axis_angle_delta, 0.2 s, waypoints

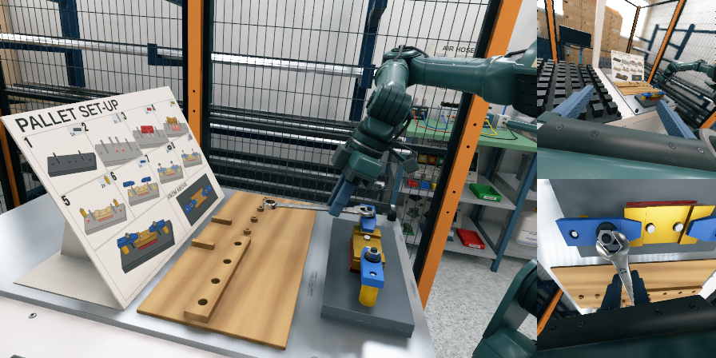R 342 -378 95, 27 -15 -95, 48 88 0, 18. L 439 278 287, 31 -95 -7, -95 -31 3, 110. Base. Camera 751 78 376, -46 -81 -37, -88 46 8

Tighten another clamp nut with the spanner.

right position: -0.5 0.1 0.0; rotation: -0.48 -0.37 0.79 0.1; gripper: 1.0
left position: 0.0 0.0 0.0
